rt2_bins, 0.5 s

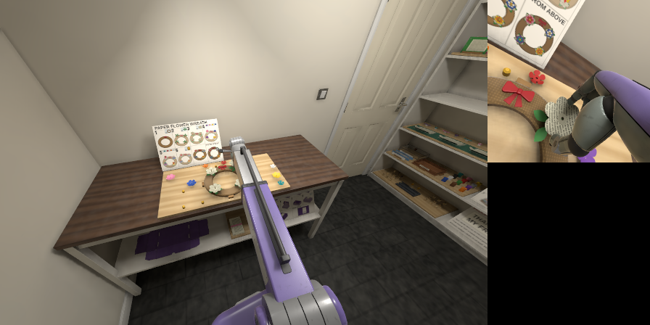R 813 -122 91, -1 1 -100, 95 -33 -1, 31, tips 15 11 122, 15 78 123, 7 35 83, -9 31 76, -18 32 68. Base. Camera 36 138 735, 72 -30 -62, -38 -92 0

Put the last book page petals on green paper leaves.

0 128 128 120 128 128 128 179 128 128 128 128 128 128 128 128 128 128 128 128 128 128 128 128 128 128
